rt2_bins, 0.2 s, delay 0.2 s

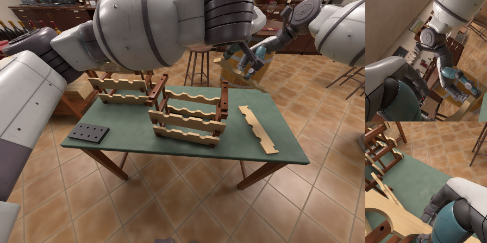R 772 -237 289, -56 35 -75, 81 42 -41, 22, tips 21 35 153, 29 77 154, 6 77 154. L 695 -136 427, 66 1 -75, -58 64 -50, 49, tips 21 -24 153, 30 -92 155, 6 -93 155. Base. Head 5 50. Camera 212 6 591, 64 5 -77, 8 -100 0

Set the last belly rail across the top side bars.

0 133 151 144 126 145 105 238 128 128 128 128 128 128 128 128 128 128 128 128 128 128 128 151 128 128 128 128 128 128 128 128 128 128 128 128 128 128
